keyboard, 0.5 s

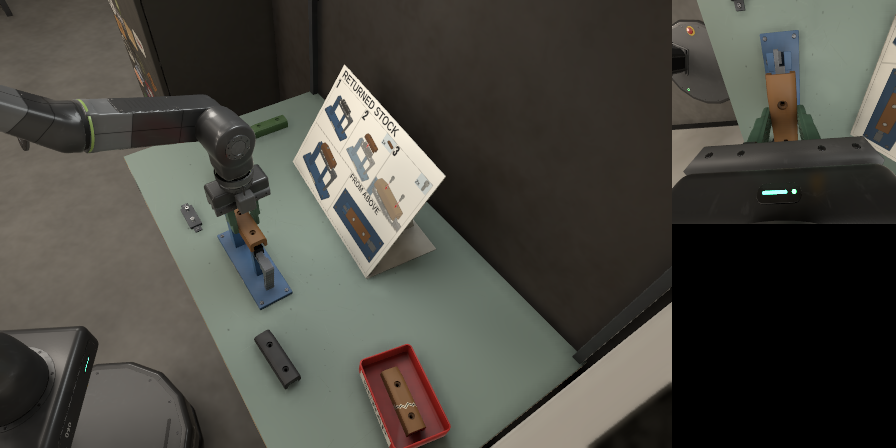R -169 713 573, 0 100 0, 84 0 54, 35. Base. Camera 865, 2 78 63, 100 -2 0

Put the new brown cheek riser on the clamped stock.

> f8 s1 x10
